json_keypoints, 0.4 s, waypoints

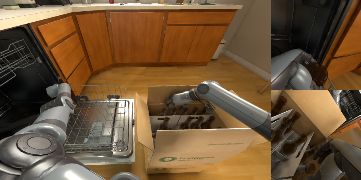R 587 -25 491, 24 8 -97, -32 95 0, 41, tips 17 18 123, 26 75 124, 6 75 124, -13 40 67. L 504 860 416, 77 14 -62, 23 -97 7, 49, tips 17 -15 124, 26 -79 125, 6 -82 124, -14 -43 56. Base. Head 24 42. Camera 127 34 994, 68 30 -67, 41 -91 0
{"right": {"points": [558.0, -34.2, 607.2, 596.2, -53.9, 491.1, 576.8, 3.7, 490.8], "thumb": [16.8, 18.1, 123.4], "index": [26.1, 75.3, 124.4], "middle": [5.6, 75.4, 124.1], "ring": [-13.1, 40.5, 66.9]}, "left": {"points": [411.6, 843.6, 490.4, 512.4, 826.7, 418.7, 496.5, 893.4, 413.6], "thumb": [16.9, -15.1, 123.6], "index": [26.5, -78.8, 124.7], "middle": [5.6, -82.0, 124.2], "ring": [-13.6, -43.2, 56.1]}, "base": [0.0, 0.0, 0.000], "head": [0.420, 0.732]}

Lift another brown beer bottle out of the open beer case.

{"right": {"points": [557.4, -34.0, 569.4, 594.2, -49.2, 453.3, 578.0, -0.7, 453.0], "thumb": [16.9, 23.1, 123.4], "index": [26.1, 71.2, 124.4], "middle": [5.6, 71.4, 124.1], "ring": [-13.1, 40.5, 67.2]}, "left": {"points": [411.5, 843.3, 490.1, 510.6, 833.4, 417.9, 498.0, 886.1, 413.9], "thumb": [20.6, -47.6, 115.5], "index": [25.6, -64.5, 122.6], "middle": [5.6, -62.8, 119.5], "ring": [-13.4, -43.3, 56.1]}, "head": [0.417, 0.735]}
